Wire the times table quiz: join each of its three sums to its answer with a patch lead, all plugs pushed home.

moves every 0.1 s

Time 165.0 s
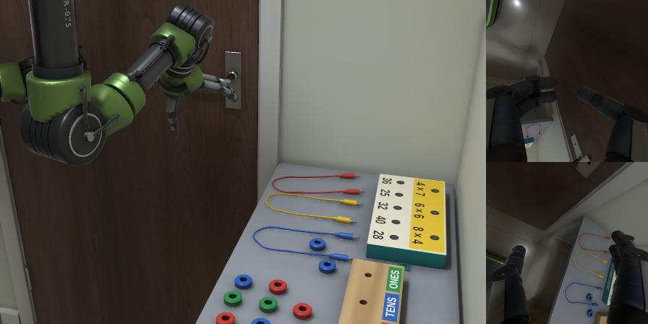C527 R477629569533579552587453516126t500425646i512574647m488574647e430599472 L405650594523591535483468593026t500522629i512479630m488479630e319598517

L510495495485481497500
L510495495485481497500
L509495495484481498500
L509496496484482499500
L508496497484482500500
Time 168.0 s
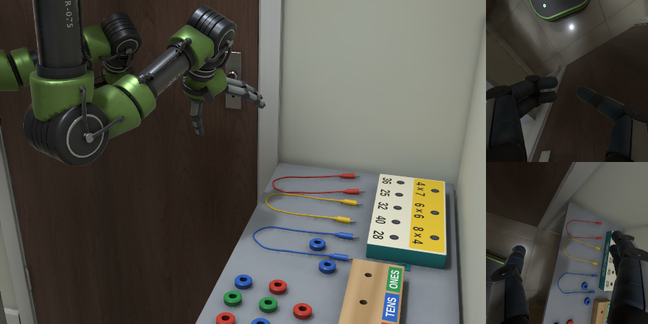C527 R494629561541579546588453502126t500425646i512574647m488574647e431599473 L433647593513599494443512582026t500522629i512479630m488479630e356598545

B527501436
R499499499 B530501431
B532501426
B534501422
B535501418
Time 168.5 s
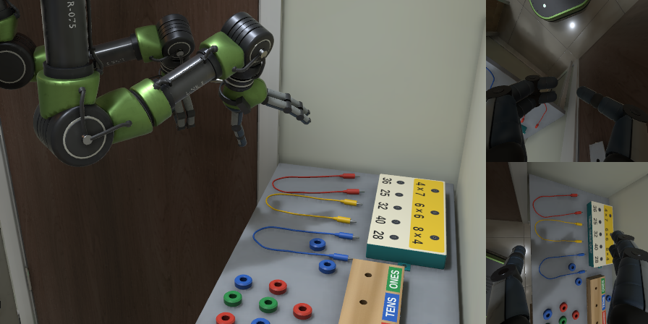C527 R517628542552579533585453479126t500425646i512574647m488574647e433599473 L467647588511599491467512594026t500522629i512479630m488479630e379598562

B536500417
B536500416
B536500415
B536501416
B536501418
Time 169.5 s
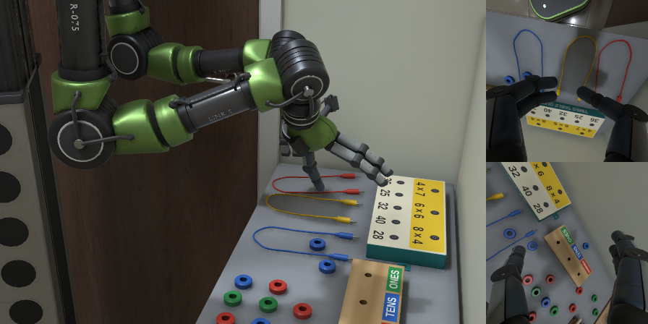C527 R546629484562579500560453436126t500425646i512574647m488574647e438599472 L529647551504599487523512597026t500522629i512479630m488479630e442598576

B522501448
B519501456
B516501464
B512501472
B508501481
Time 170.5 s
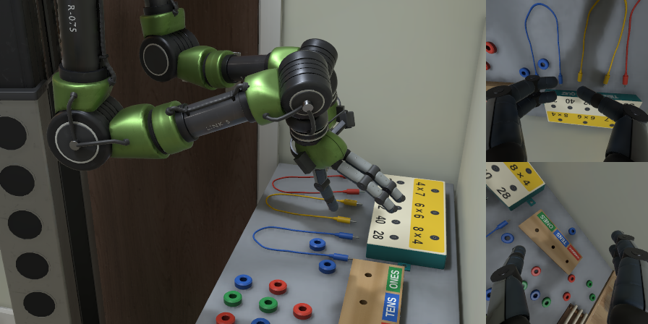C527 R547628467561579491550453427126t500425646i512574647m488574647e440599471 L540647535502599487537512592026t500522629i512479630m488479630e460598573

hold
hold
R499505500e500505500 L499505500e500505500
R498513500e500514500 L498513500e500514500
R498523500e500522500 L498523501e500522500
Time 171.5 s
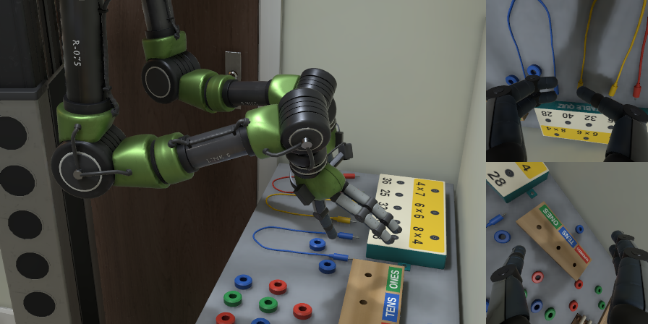C527 R548644467561579491550453428126t500425646i512574647m488574647e439611471 L541662535502599487537512592026t500522629i512479630m488479630e460610573

R499514500e502521500 L499514500e501521500
hold
hold
hold
hold
L505501515500496501500
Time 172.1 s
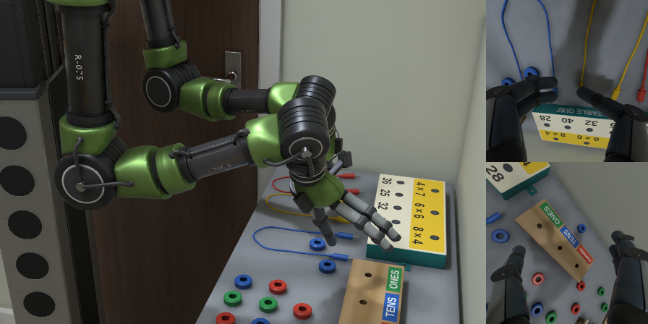C527 R548646467561579491550453427126t500425646i512574647m488574647e440616471 L541665535502599487537512592026t500522629i512479630m488479630e461615573

L512502530501492501500
L518503542501488502500
L520503545501487502500
R499499501 L520503546501486502500
L520503546501487502500
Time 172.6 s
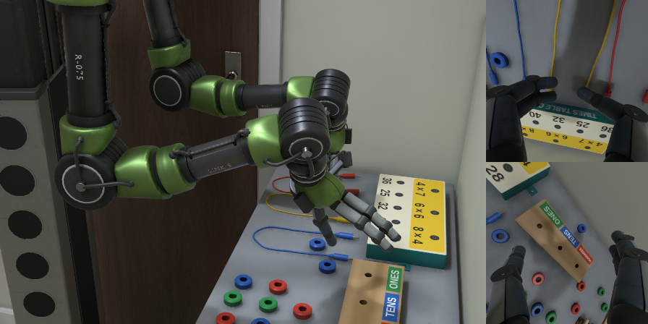C527 R548646467561579491550453428126t500425646i512574647m488574647e440616471 L548666552501599488521512597026t500522629i512479630m488479630e464615574

L520503546501487502500
L520503546502487502500
L520503546502486502500
L519503544502487502500
L514502531501491501500
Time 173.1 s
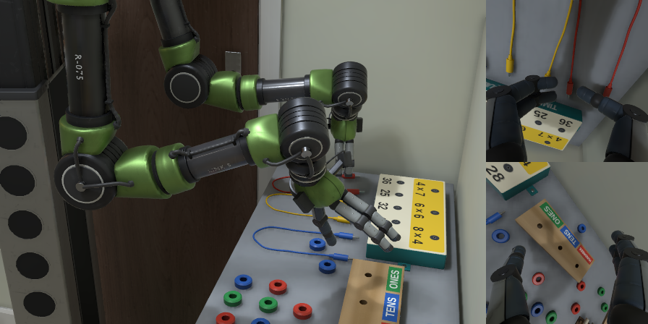C527 R547646467561579491550453428126t500425646i512574647m488574647e440616471 L557668570500599489502511599026t500522629i512479630m488479630e471614576

L507501517
hold
hold
hold
hold
hold
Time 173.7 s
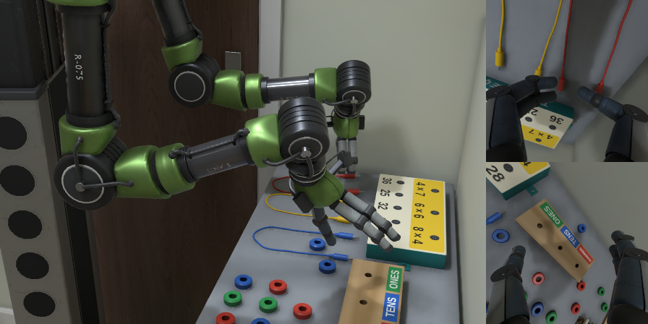C527 R547646467561579491550453428126t500425646i512574647m488574647e440616471 L558668573500599490500510599026t500522629i512479630m488479630e473613576

L502506497
L505512494499501500500
L508518492498502500500
L509519492498503500500
L507520494
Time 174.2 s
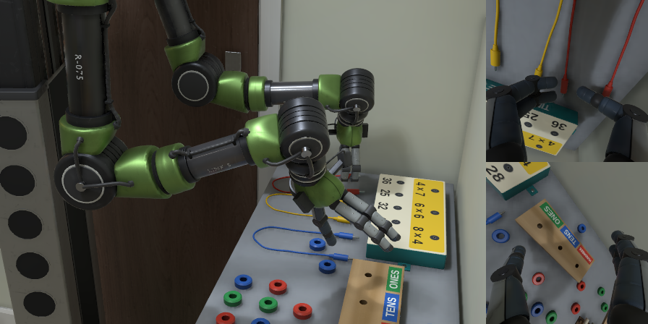C527 R547646467561579491550453428126t500425646i512574647m488574647e440616471 L560673571500599488501512599026t500522629i512479630m488479630e475613576

L503519496
L500518499
L499515500
L499511500499500499500
L499508501500500500500
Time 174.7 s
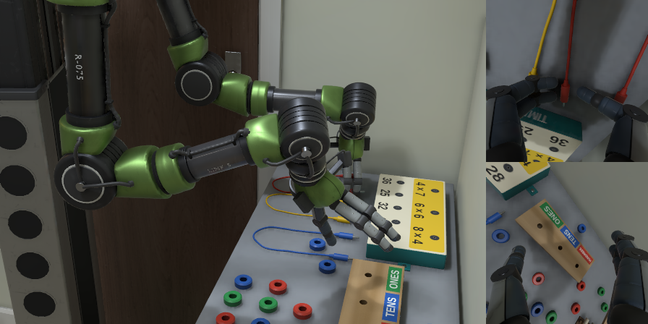C527 R547646467561579491550453428126t500425646i512574647m488574647e440616471 L561680570499599488502512599026t500522629i512479630m488479630e477612575

L500505504502500499500
L500503508506500499500
L500503510509500499500
L499503511511500500500t500502501
L499504509509500500500t500503501
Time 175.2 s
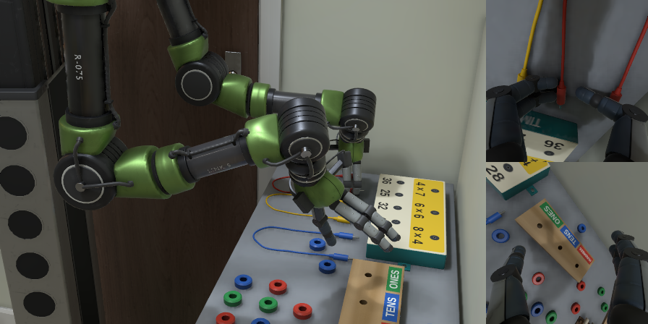C527 R547646467561579491550453427126t500425646i512574647m488574647e440616471 L561682573500600496503504600024t500520628i512479630m488479630e477612575

L499504506t500504502
L499504503
Lt500505503
Lt500505503
Lt500506503
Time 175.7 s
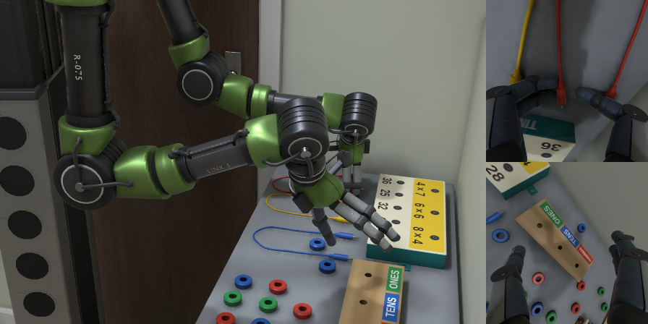C527 R547646467561579491550453427126t500425646i512574647m488574647e440616471 L562682574500600501503499600024t500520628i512479630m488479630e478612574

Lt500506504i500499501
Lt500507504
hold
Lt500507504
Lt500508504
Lt500508505
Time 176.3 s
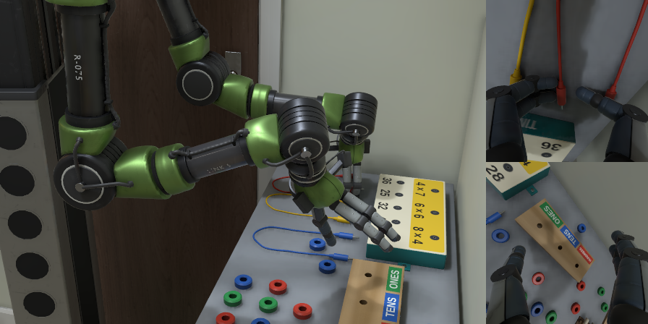C527 R547646467561579491550453427126t500425646i512574647m488574647e440616471 L562682574500600501503499600025t500521628i512479631m488479630e478612574

L498504502499496500500t500498502i500505500m500505500
L497506502499490501500t500497501
L496506502499488501500t500496501i500505500m500505500
L496506500499491501500t500496501i500505500m500505500
Li500505500m500505500
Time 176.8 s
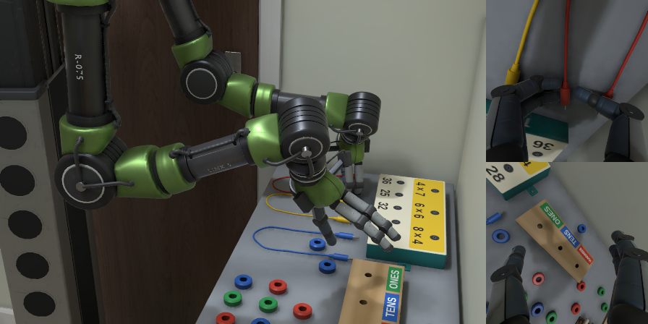C527 R548646467561579491550453428126t500425646i512574647m488574647e440616471 L562682574500600500492500600014t500516628i512485630m488485630e480611574

Lt500497501i500505500m500505500
Lt500497501i500505500m500505500
Lt500497502i500504501m500505501
Lt500502501i500499500m500500501
Lt500498500i500502499m500502499
L497505500499500500500t500495497i500504497m500505497
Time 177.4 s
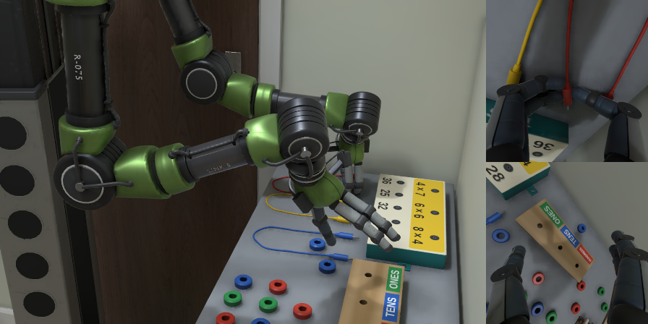C527 R547646467561579491550453427126t500425646i512574647m488574647e440616471 L561682574500600500491500600008t500514628i512489630m488489630e480611574

L496496500499500497500t500492496i500506497m500506497
L495486500498500493500t500492496i500506497m500507497
L494474499497500489500i500506497
L493464499497501486500
L492454498497501482500
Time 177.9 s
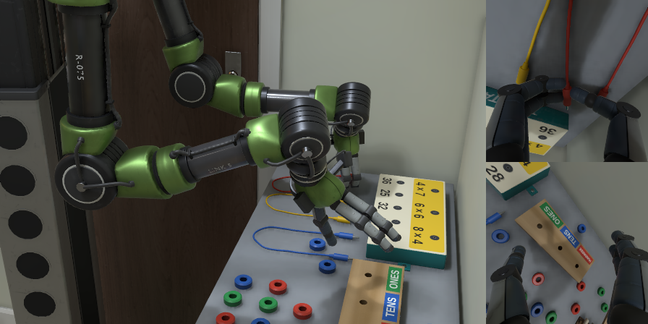C527 R548646467561579491550453428126t500425646i512574647m488574647e440616471 L560676574510599497491504600006t500512627i512490629m488489630e472614576

L490447497498502480500
L489444495502504479500
L489445494506506478500
L488446493509507478500
L487447492511507479500
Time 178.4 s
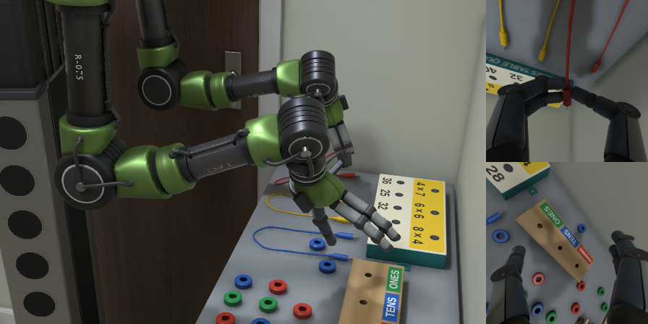C527 R547646467561579491550453428126t500425646i512574647m488574647e440616471 L557654572539592499499501600006t500512627i512490629m488489630e454616579

L485447492512507479500
L484447491512508479500
L484447491512508479500
L483447490512508480500
L483448490513508480500
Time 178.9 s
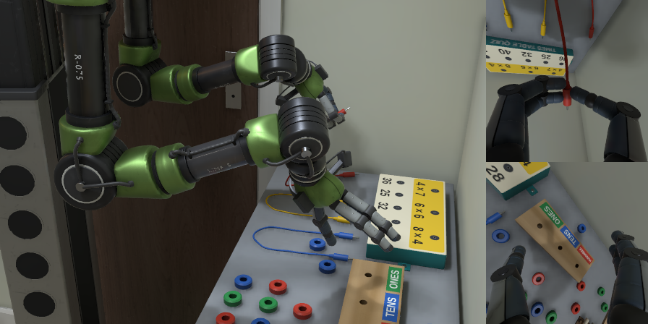C527 R547646467561579491550453428126t500425646i512574647m488574647e440616471 L552632568564577508507484598006t500512627i512490629m488489630e441616584

L482449489513509480500
L482451489514509480500
L482452489514509480500
L482453489514509481500
L483454489514509481500
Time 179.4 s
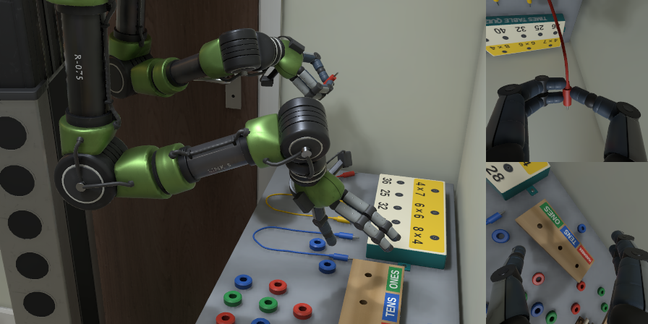C527 R547646467561579491550453428126t500425646i512574647m488574647e440616471 L545611564583554512512462592006t500512627i512490629m488489630e433614593

L483456489515508481500
L483458490515508481500
L483461490516507481500
L484463490516506482500
L485466491517505482500
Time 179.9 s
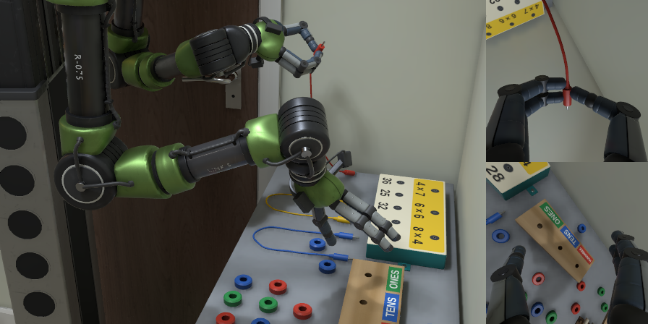C527 R547646467561579491550453428126t500425646i512574647m488574647e440616471 L539593560595529511508441580006t500512627i512490629m488489630e430612602

L486468491518505482500
L487471492518504483500
L488473492519503483500
L489476493519501484500
L490479494520500484500
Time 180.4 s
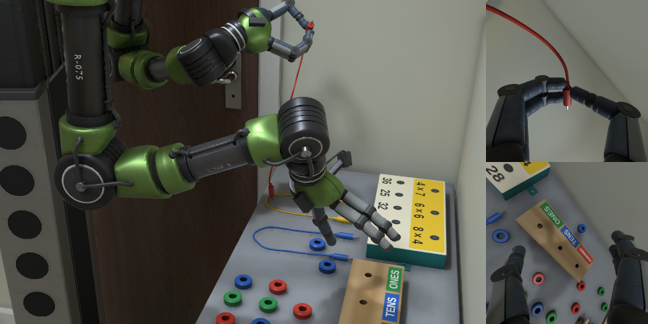C527 R547646467561579491550453428126t500425646i512574647m488574647e440616471 L534581557599503511496422562006t500512627i512490629m488489630e429610607

L492482494520499485500
L493485495521498486500
L495487496521497487500
L497490497521496488500
L499493498521494489500
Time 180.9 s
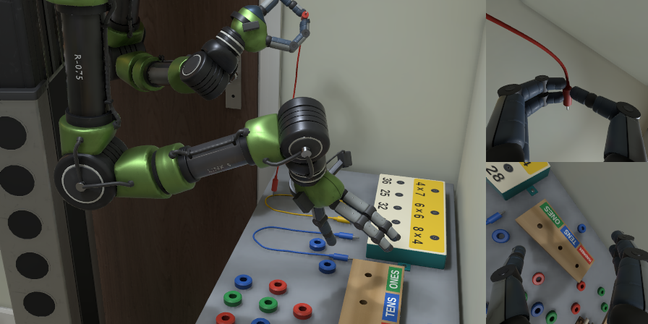C527 R547646467561579491550453428126t500425646i512574647m488574647e440616471 L532574555597480511478409536006t500512627i512490629m488490630e426610607

L500495498522494490500
L502498498522493491500
L504499499521493492500
L503501499515495494500
L502500500
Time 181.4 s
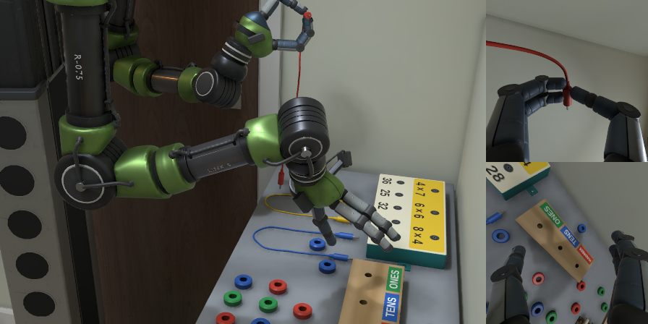C527 R547646467561579491550453428126t500425646i512574647m488574647e440616471 L533572554593465512464407506006t500512627i512490629m488490630e423610604

L500500500
L499499500501500500500
hold
hold
L502502500507497498500
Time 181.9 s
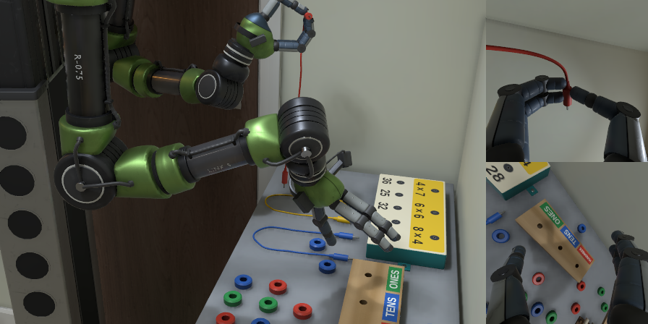C527 R547646467561579491550453428126t500425646i512574647m488574647e440616471 L533572554593464512463407503006t500512627i512490629m488490630e423610603

L506504501514494497500
L511506501520491496500
L513508501522490496500
L515511501523490497500
L517513502523490498500
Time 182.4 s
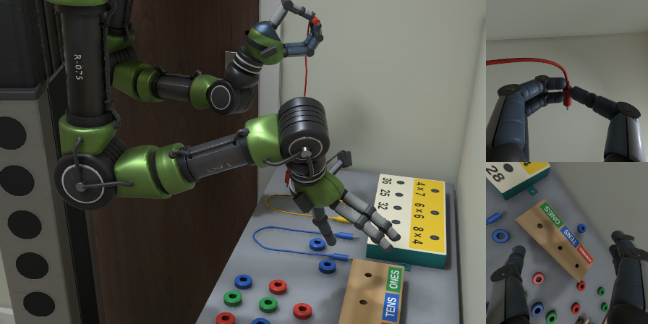C527 R547646467561579491550453428126t500425646i512574647m488574647e440616471 L537575554589457512460411476006t500512627i512490629m488490630e422611598

L520515503523490500500
L522517503523490501500
L525518503523490501500
L527520503522490502500
L530523503522491503500
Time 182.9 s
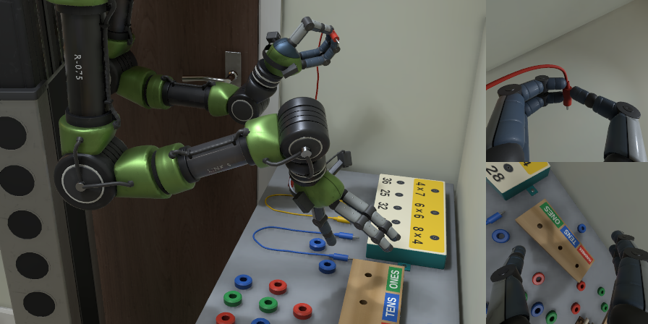C527 R547646467561579491550453428126t500425646i512574647m488574647e440616471 L547582555588453510466425443006t500512627i512490629m488489630e424613590

L531525504522491504500
L533527504523491505500
L535528505523491506500
L537531505523491507500
L539533505522492507500
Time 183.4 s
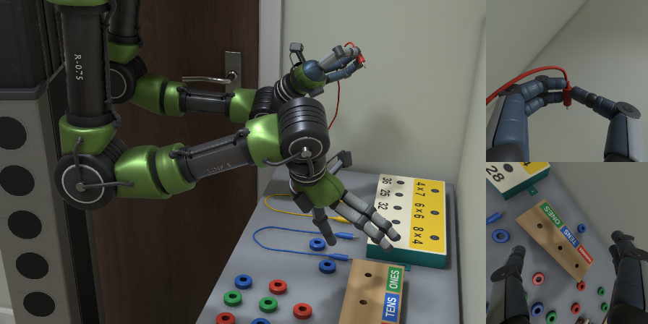C527 R547646467561579491550453428126t500425646i512574647m488574647e440616471 L561593557590456507480446419006t500512627i512490629m488489630e431615584

L541536505522492508500
L542538505522493509500
L543540505522493510500
L543543505522493511500
L543545505522494511500
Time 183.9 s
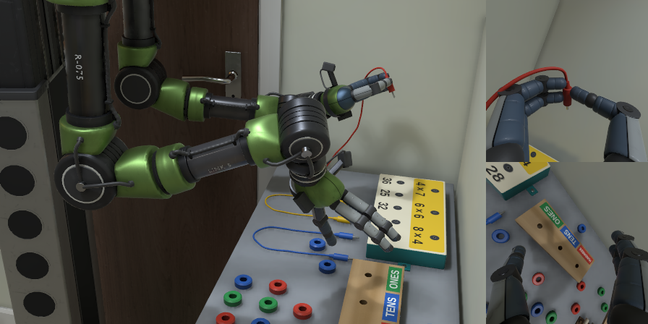C527 R548646467561579491550453428126t500425646i512574647m488574647e440616471 L579610558594465504494472404006t500512627i512490629m488489630e444616581

L543548505521495512500
L542551505521496513500
L540554505520496514500
L536556504518497514500
L532557504514497514500
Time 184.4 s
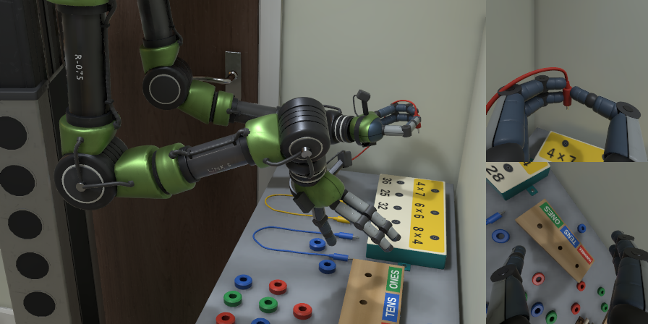C527 R547646467561579491550453428126t500425646i512574647m488574647e440616471 L596632560598481503503501400006t500512627i512490629m488489630e459616580

L526556503509499514500
L521553502505499514500
L515547501502500513500
L511541501501500512500
L507534501500500510500
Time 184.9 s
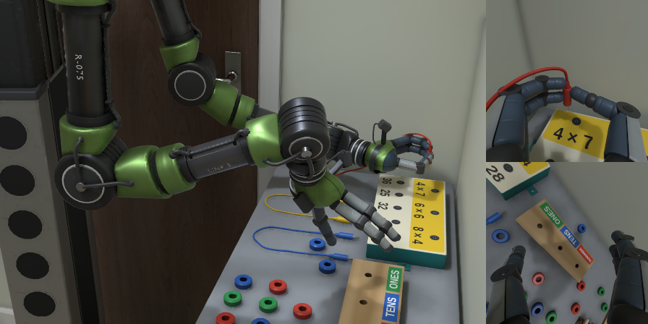C527 R547646467561579491550453428126t500425646i512574647m488574647e440616471 L605653561600498503503510401006t500512627i512490629m488489630e472614580

L505527500500500508500
L502517500
hold
hold
L499500500500500501500
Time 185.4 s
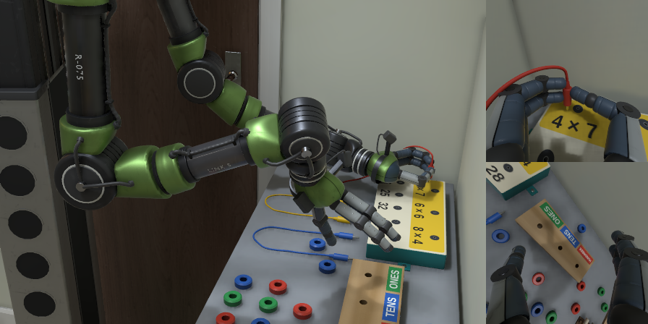C527 R547646467561579491550453428126t500425646i512574647m488574647e440616471 L607661561600505503502510401006t500512627i512490629m488489630e476612580

hold
hold
hold
L501501496
L504502491
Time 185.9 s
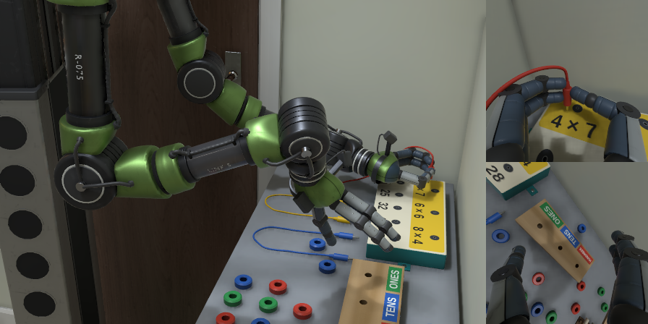C527 R547646467561579491550453428126t500425646i512574647m488574647e440616471 L607661561600506503502510401006t500512627i512490629m488489630e476612580

L506503487
L506502487
L504504491
L502505495
L502505499
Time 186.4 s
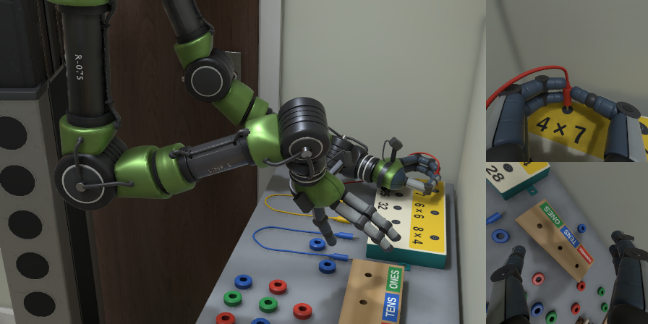C527 R548646467561579491550453428126t500425646i512574647m488574647e440616471 L609663557600506503502510401006t500512627i512490629m488489630e481611578

L502504500
L502503500
L502502500
L501502500
L500503500
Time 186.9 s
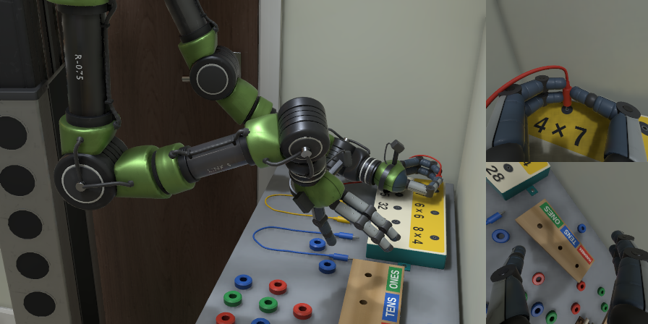C527 R547646467561579491550453428126t500425646i512574647m488574647e440616471 L611664557600506503502510401006t500512627i512490630m488489630e484610578

L498504501
L497504501
hold
hold
hold
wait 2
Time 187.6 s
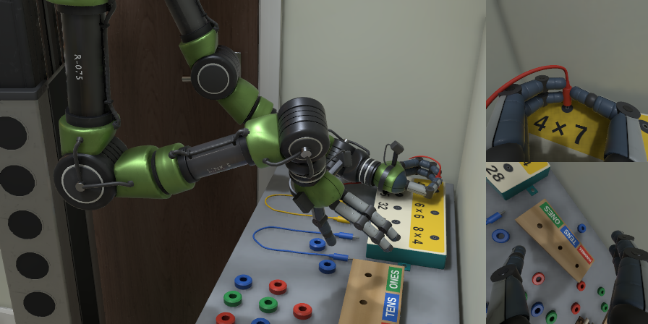C527 R547646467561579491550453428126t500425646i512574647m488574647e440616471 L610665557600506503502510401006t500512627i512490630m488489630e484609578

L497504500t500488493i500510495m500511494
L497506500t500486491i500512493m500513492
L497507501t500485491i500513493
L497508501m500514492
L497511502t500486491
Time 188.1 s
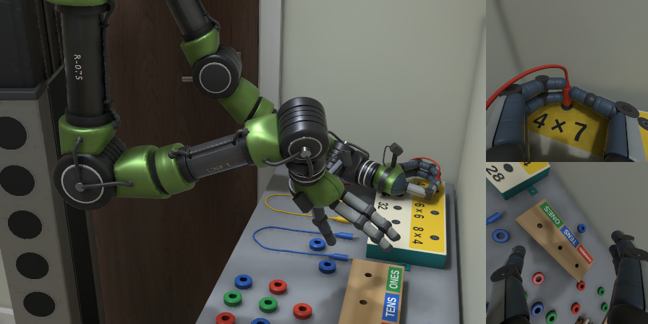C527 R547646467561579491550453427126t500425646i512574647m488574647e440616471 L610666557600505503502510401004t500511626i512491630m488489630e485609578

L497512502
L497513502
L497514502
L497514502
L499510502
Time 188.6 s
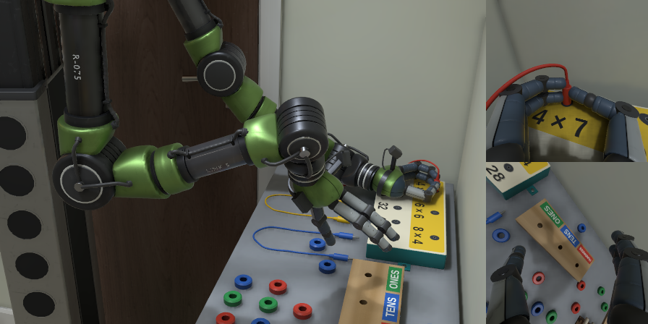C527 R547646467561579491550453428126t500425646i512574647m488574647e440616471 L610668557600505503502510401004t500511626i512490630m488490630e488608578

L499510502
hold
L499507502
L499505501
L499503501
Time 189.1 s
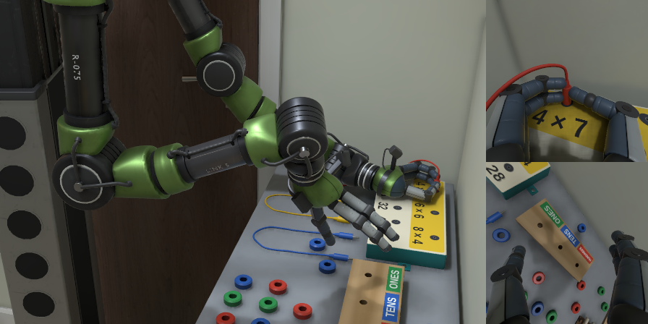C527 R547646467561579491550453427126t500425646i512574647m488574647e440616471 L610667557600506503502510401004t500511626i512490630m488489630e488608578

L499502501
hold
hold
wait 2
L499501501t500489494i500510495m500511494
L498500501t500503503i500496502m500497501
